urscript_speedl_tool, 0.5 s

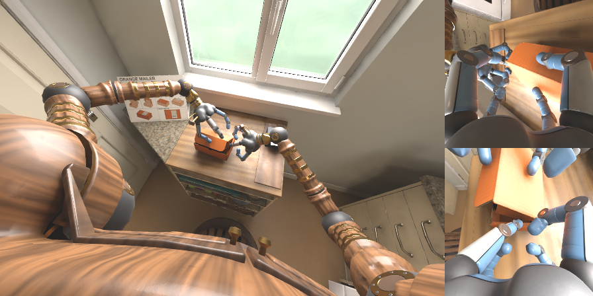R 60 729 494, -71 66 26, 68 53 50, 16, tips 0 -1 179, 34 0 132, 0 35 132, -35 0 132. L -22 643 513, 55 73 -40, -79 32 -52, 104, tips 0 62 179, 62 0 179, 0 -62 179, -62 0 179. Base. Camera 817, 0 84 54, 100 0 0

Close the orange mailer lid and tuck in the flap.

speedl(in_tool([0.000, 0.000, 0.000, 0.00, 0.00, 0.00]), a=5) # right
rq_move(254) # right
set_thumb([0.000, 0.002, -0.001]) # right
set_index([0.000, 0.000, 0.000]) # right
set_middle([0.000, 0.000, 0.000]) # right
set_ring([0.000, 0.000, 0.000]) # right
speedl(in_tool([-0.019, 0.006, 0.021, 0.14, -0.11, 0.15]), a=5) # left
rq_move(120) # left
set_thumb([0.000, 0.000, 0.000]) # left
set_index([0.000, 0.000, 0.000]) # left
set_middle([0.000, 0.000, 0.000]) # left
set_ring([0.000, 0.000, 0.000]) # left
set_base([0.000, 0.000, 0.000])
